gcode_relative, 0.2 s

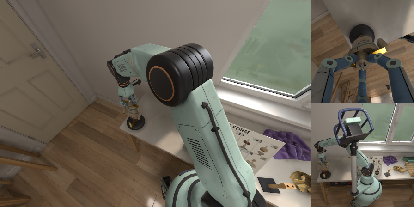R 479 319 267, 0 -2 -100, -100 -5 0, 25, tips 0 -20 146, 17 10 147, -19 11 146. Base. Camera 45 202 790, 61 -6 -79, -10 -99 0

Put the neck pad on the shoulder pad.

G91 G1 X0.0 Y0.0 Z0.0 A0.0 B0.0 C0.0 S25.8
M100 (thumb) 0.0 -16.7 6.9
M100 (index) 15.9 9.8 8.9
M100 (middle) -16.7 9.1 7.9
